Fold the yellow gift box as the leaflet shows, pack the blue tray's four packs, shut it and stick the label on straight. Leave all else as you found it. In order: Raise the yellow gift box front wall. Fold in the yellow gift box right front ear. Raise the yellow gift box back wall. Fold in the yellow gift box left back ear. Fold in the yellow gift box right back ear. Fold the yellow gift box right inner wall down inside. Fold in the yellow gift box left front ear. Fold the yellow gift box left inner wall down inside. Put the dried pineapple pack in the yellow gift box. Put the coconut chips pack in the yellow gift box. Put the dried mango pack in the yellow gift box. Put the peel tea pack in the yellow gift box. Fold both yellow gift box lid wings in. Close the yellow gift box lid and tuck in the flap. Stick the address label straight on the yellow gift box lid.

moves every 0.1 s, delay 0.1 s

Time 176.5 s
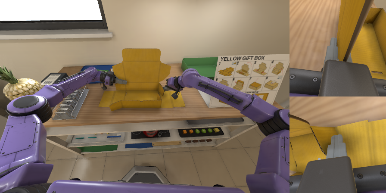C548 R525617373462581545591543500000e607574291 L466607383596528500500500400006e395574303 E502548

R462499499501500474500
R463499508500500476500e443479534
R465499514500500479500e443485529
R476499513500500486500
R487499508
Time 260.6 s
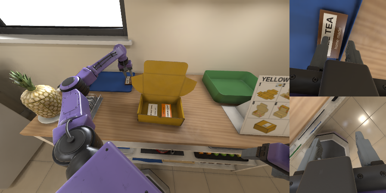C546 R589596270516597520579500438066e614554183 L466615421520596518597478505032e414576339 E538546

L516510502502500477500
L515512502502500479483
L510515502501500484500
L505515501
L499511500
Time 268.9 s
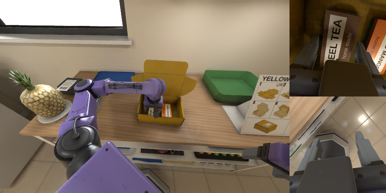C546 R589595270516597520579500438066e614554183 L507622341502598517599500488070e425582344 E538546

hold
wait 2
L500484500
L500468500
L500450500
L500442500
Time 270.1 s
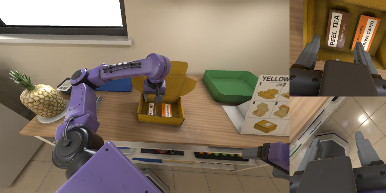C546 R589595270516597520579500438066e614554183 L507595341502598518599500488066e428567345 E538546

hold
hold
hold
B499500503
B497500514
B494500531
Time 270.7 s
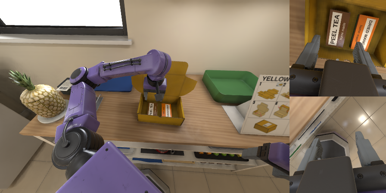C546 R589595270516597520579500438066e614554184 L507595341502598517599500488066e427567344 E538546

L498500500 B490500547
R498499501 B487499558
B486499567
L499499500 B485499571
R500500501 L499500500500499500500 B484499571
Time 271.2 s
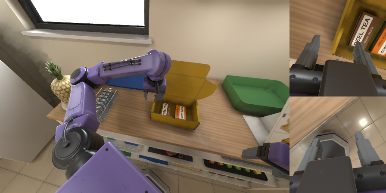C546 R589595270516597520579500438066e615554186 L507595341502598517599500488066e424567342 E538546

B485499568
B487499561
L501500500500500500500 B490499550
B492500535
R501501499 B496500519
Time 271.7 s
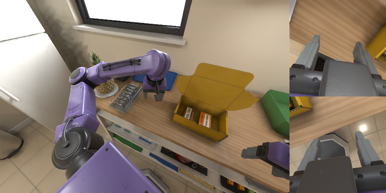C546 R589595270516597520579500438066e615554184 L507595341502598517599500488066e427567343 E538546

hold
R501500498 L502500500
hold
hold
R500500500
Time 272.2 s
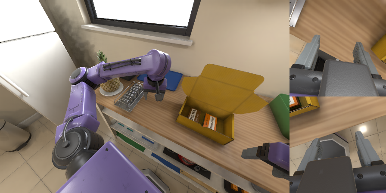C546 R588595270516597520579500438066e614554183 L507595341502598517599500488066e428567344 E538546

R500500500
hold
hold
hold
E491501
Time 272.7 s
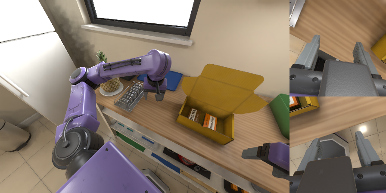C546 R589595270516597520579500438066e614554183 L508595341502598517599500488066e428567344 E538546

E468503
E435507
E403510
E384512
E381512
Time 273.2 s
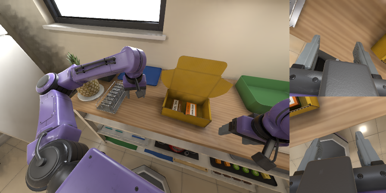C548 R571594299508597524595500468066e624553226 L471594339496598517597500522066e395566316 E518548

E398511
E430508
hold
hold
hold
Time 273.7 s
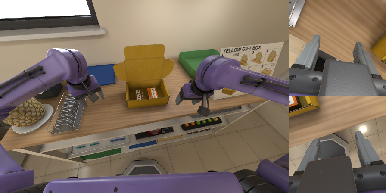C550 R542594323499597526600500505066e619553274 L435593323490598514583500556066e372566274 E497550

hold
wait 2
R500497508501493501500 L499496508500508500500
R500494517501487502500 L499493515500516500500
R500492524502482503500 L498490522500522500500
R500491526502480503496 L498489524500524500496
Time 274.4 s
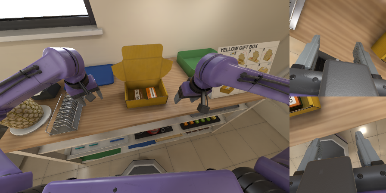C550 R542593326495596526599501514066e619554275 L434592326492598515588500548066e373566275 E497550

R500491526502479503500 L497489524500525499500e506510511
R500491526503479503500 L498488524500525499500
R500491526503480503500 L498489524500525500500e506505510
R500491527503480503497 L498489524500525500497e507501510
R500491527502480503500 L499489523500525500500e507498509
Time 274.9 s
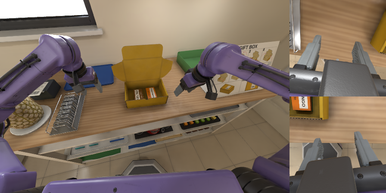C550 R542589337484595526591504542059e618556277 L433588336498599517599500514059e375569279 E497550

R500491526502479503500 L500488523500525500500e508497510
R500491526502479504500 L501488523501525500500e509497511
R500491526503479504496 L502488522501525500496e510497512
R500491526503480504500 L504489521501525499500e511498513
R500491526503480503500 L505489521500525499500e512495513
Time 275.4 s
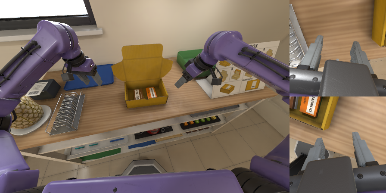C550 R542585348472593522574507567055e616557281 L433583345504599516598499478055e379567284 E497550

R500490526503480503500 L507489521500525499500e514494514
R500491526502480503496 L508488520500525500496e515492514
R500491526502479503500 L510488519501525500500e516492514
R500491526502479503500 L511488519501525500500e517490514
R500491526503479503500 L513489518501525500500e518492514
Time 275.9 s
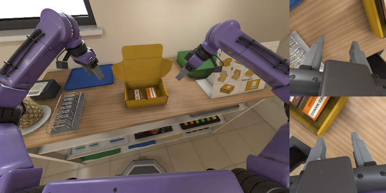C550 R542582358462592514551507586051e611557288 L437578354510599513584499445051e385564290 E497550

R500491526503480503496 L514489518500525500496e520489514
R500491526503480504500 L516488517500525500500e522488514
R500491526502480503500 L517488517500525500500e523487513
R500490526502480503500 L518488516500525499500e525487514
R499491526502480503496 L517489516501525499496e525486513
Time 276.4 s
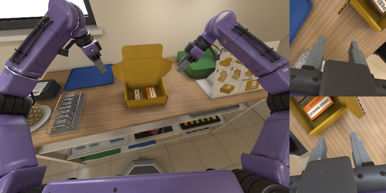C550 R542578369455589505523506597047e602557297 L443573361514599508559498419047e395559296 E497550

R499491526503480503500 L517489516501525499500e526485511
R499491526503480503496 L518489516501525500496e529482510
R500491526503480503500 L518488516500525500500e533480509
R500492525502481503500 L517489515500523500500e534483509
R500494517502486502500 L512492511500517500500
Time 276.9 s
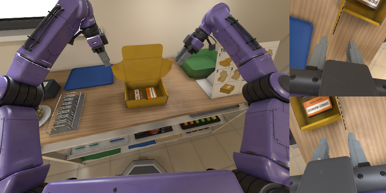C550 R542574380451587494494504600039e583555307 L450569368517599502526497404039e407552300 E497550

R499497509
L502498501501503500500
hold
hold
hold
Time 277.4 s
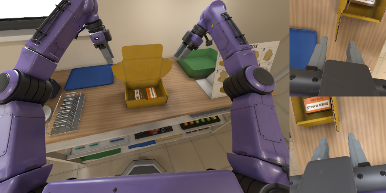C550 R542573383451587490484502599039e576554310 L452567370517598501515498401039e411551301 E497550

R493511498500502500500 L501512500500498500500
R487522496500503500488 L504524500500496500488
R482531494500505500500 L505535500500495500500
R482532494500505500500 L506536500500495500500
R487523495 L504527500500496500500
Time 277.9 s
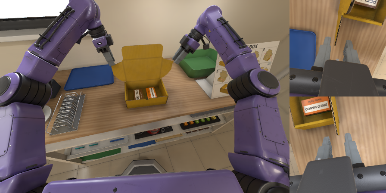C550 R538580382451587492488502599027e584558308 L454575370517598501519498402027e407556301 E497550

R493512497 L502514499
hold
R499501499500500500488 L501500499500500499488
L500500500
hold
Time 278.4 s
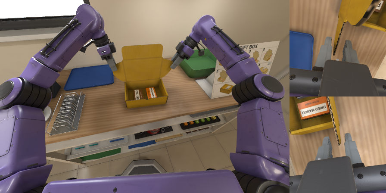C550 R535584381451587493490502600015e586559308 L454580369517598502522498402015e405558301 E497550

L499500500500500500500
R500499500
R500499500500500500484e499504501 L500500499500500500484
hold
L500500500
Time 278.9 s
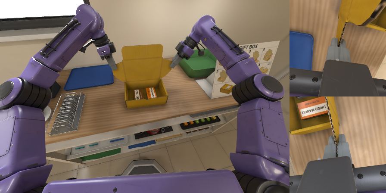C550 R535584381451587493490502600006e586560308 L454580369518598502522498402002e405558301 E497550

hold
R500500497501504501500 L501500498500496500500e498501499
R499500492501512501500 L503500494501488500500e492502497
R499500487502519501500 L504500490502481500500e486501494
R498500484503523501500 L505500488502477500500e484500492
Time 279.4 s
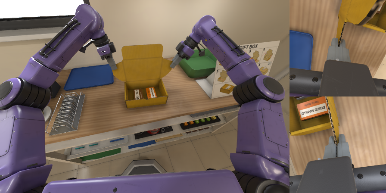C550 R536584380450587498498501600006e592561305 L455580368517598504529499404002e403558300 E497550

R498500484503524501500 L506500487502476500500
R497501484503524501500 L506501487502476500500
R496501484502524501500 L507501488503475500500
R494501484502524502500 L508501488502475499500
R494501485502524502500 L508501489502475499500
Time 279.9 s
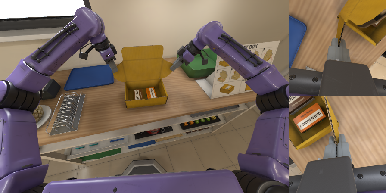C550 R535585374452586519532497595006e606561295 L456580364514598514559503419002e397556297 E497550

R493501486503524502500 L509501490502476499500e495494494
R492502486503524502500 L509501491503476499500
R492502487502524502500 L509501491503476499500
R491502488502524502500e507497491 L510502492503476498500
R491502489502524502500 L510502492503476498500
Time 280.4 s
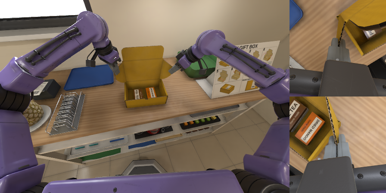C550 R532585368460584538563495578006e611559289 L460580360509597522583505445002e395552294 E497550

R490502489502524502500 L510502493503476498500
R490502490503524503500 L511502493503476498500e503491498
R489503490503524503500 L511502494503476497500
R489503491503525504500 L511502494504476497500
R489503491504524504500 L511503495505477497500
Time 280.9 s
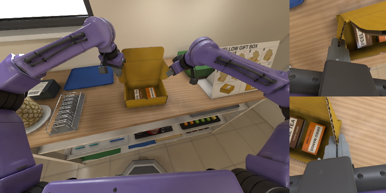C550 R528586364472580553585496552006e611556287 L464581357503596528597504477002e397548293 E497550

R489504492505524504500e491490506 L511503495506477497500
R489505492505524505500e489490508 L511504495506477496500
R488505492506524505500e487489510 L511504494507477496500e505491499
R490507492508522505500 L510506493510479496500
R491510490512518505500 L509509490514483498500
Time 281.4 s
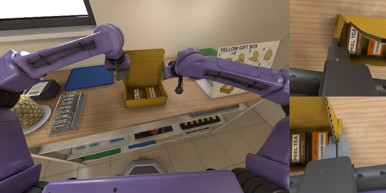C550 R524588360487575565598500519006e607552290 L468583355496593537599501510002e399544292 E497550

R495514489517512505500 L507512487517489499500
R499516488520505504500 L505514484520496501500
R502518488523499503500 L503516484521501504500e489503494
R504520489523495501500 L501518484522505506500
R504517491519494500500 L500515487517506505500
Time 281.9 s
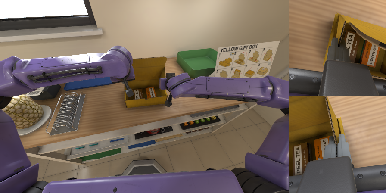C550 R523593356492554584600503508006e609556290 L470588349490579560598497521002e396543290 E497550

R503511494512496500500 L500509491511504503500
hold
hold
hold
R500501500500500499500
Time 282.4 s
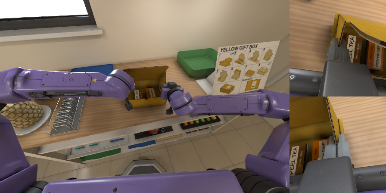C550 R524597354488542590599502513006e612559288 L470591346490570570599498516002e395543289 E497550

hold
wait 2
L501500500499500500514
hold
hold
L500500500
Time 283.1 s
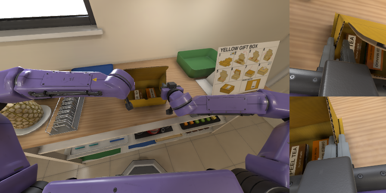C550 R524597354488542590599501513006e611559288 L470591347489571570599499516016e395543289 E497550

L500494494
L500483483
L498472476500503502506e493487486
L492467475498509506500
L487468481496514510506
L482472489494518512500
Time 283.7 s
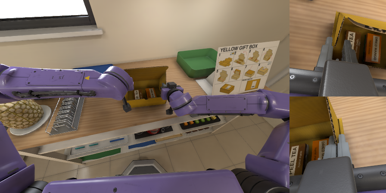C550 R523597354488542590599501513006e611559289 L469583340491571570599502511027e391540284 E497550

L482477495493520513503
L481479500493520514500
L483480502493520514504e486510492
L486480504494520514500
L491480506494520514503
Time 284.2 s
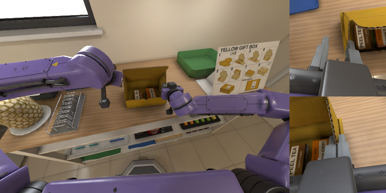C550 R524597354488542590599501513006e611559288 L462573338496576565596520482035e384543279 E497550

L495479508494520514500
L501478511493521514503
L506478514493521513500
L511477518493521513500e520494517
L515477520494520513500e525493520
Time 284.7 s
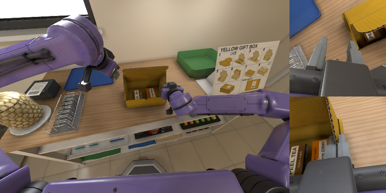C550 R524597354488542590599501513006e611559288 L461564342499581558581535453041e387541281 E497550

L518477521494520513503e529492521
L520478521494520514500e532491520
L521479521494521514500
L522483520494521513500
L525490517494521513500
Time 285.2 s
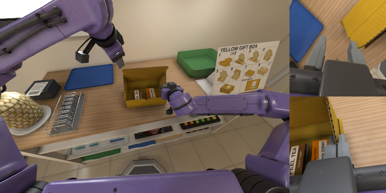C550 R524597354488542590599501513006e611559289 L469555350498586550556543429044e401538290 E497550

L528500513495520513500
L532510508495520513503e534503518
L535519504495520513500e533507518
L533526495496518512500e525509515
L526532483498513509500e511509509
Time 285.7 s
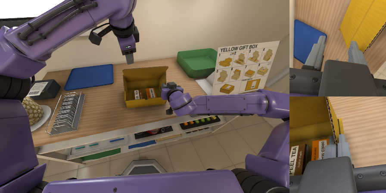C550 R524597354488542590599501513006e611559289 L481557355495590544524543413047e415539297 E497550

L516537477501507505500e497510504
L508541477504503502500e489513503
L504546487506501501500e487518505
L501547500509500501500e488523508
L499541511510500501500e491524509
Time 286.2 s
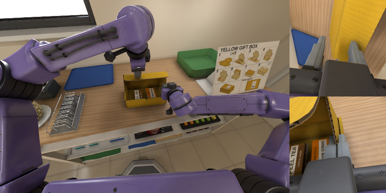C550 R524597354488542590599501513006e611559289 L487572348493588548513548413046e412544299 E497550

L497531517509500501500
R500499500 L497519518507500501488
L497509516
L497501514502499500476
L498499511
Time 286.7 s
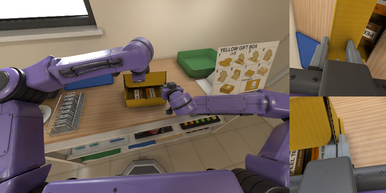C550 R524597354488542590599501513006e611559289 L486581353491582557512558419024e411549301 E497550

L499501507500499499491
L498502506500499499491
L499503503500499499495
hold
hold
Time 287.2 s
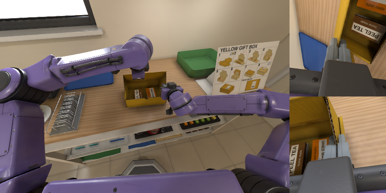C550 R524597354488542590599501513006e611559289 L486580355491581557512558419005e411549301 E497550

hold
R500499500500500500514
R500499500500500500510 L499504501499499499490
hold
hold
R500502496495500499500
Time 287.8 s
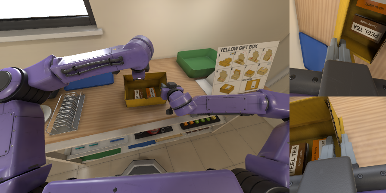C550 R524597354488542590599501513016e611559289 L486580355490581557511558419004e411549301 E497550

R501502487488500498500
R503502479481500498500
R505502474477500497500
R515500478479504498500e507492487 L500507499500499498500
R531494487486510498500e513498482 L502514493501500498500
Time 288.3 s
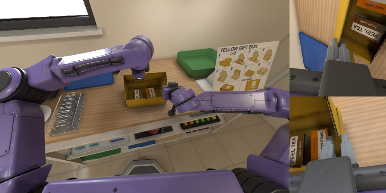C550 R525597348489559580599501512016e613555285 L486580355491581557511558419004e411549301 E497550

R543489500494509496500 L504522487502501498514
R545485511502501493500 L504526484503501499500e493511502
R540485519506491490504 L505528484504501499517
R532485521508485488500 L504529484505500500500
R525486521508482488505 L503529485504500500503
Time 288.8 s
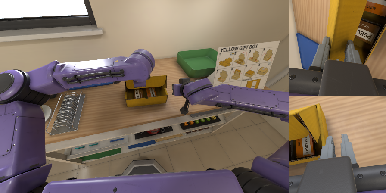C550 R541593349496563577599494511020e622561273 L488588349492579561510562422034e410552301 E497550

R520488521508480487500 L502530487
R516490522508479487503 L501530487499500499500e499511503
R512492521509479487500 L502529486495500499500e499511503
R509493520509479488503 L502527486492500499527e499511503
R506494519509479488500 L501527487491500499500e500511503
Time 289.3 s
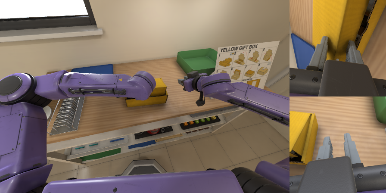C550 R548588357484556581589474536029e626567265 L489600343492578562510562423052e410555302 E497550

R504495519509479488504 L501527490492500499503e499512503
R502496519509479488500 L501528491492500499500e498513503
R501496519509479488503 L500523493494500499500e500513503
R501497519509480488500 L500515496e500508502
R501497518508480488503 L500502498e499500500
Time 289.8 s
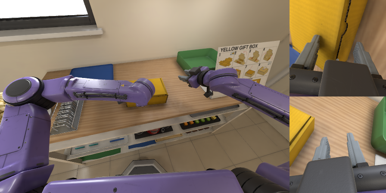C550 R549586365468550580569454556036e626568263 L489610340493584554511554417068e409560303 E497550

R500497518508479487500 L500489499e501495499
R500497515507483489503 L499479499499499499503
R500498510505489493500 L497471499499497498500
R500499504 L493470498499493496500
L487472495499488492500
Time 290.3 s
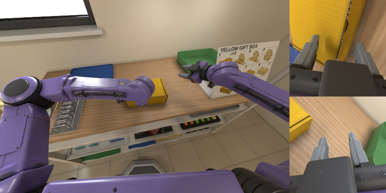C550 R549585371457548576547440565042e626568265 L489604339493585552513553416070e408556302 E497550

L481477493499483489495e481487487
L478483492499480487500e477491486
L476488492498479486497
L476491492498478486500
L476492492498478486496
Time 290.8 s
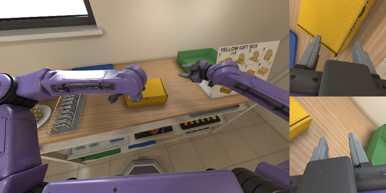C550 R549585372457548576547440565042e626568265 L481596336495587550541547422062e400551296 E497550

L477493492498478486500
L477493491498478486497e476499483
L477493492498478486500
L476493492498479486496
L476493492498479486500
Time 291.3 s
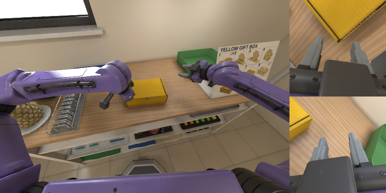C550 R549585372457548576547440565042e626568265 L471593333498589546572533439051e390550289 E497550

L476493491498479486496
L476493491498478486500
L477493491498478486497e477505477
L477493492499478486500
L477493492499479486496
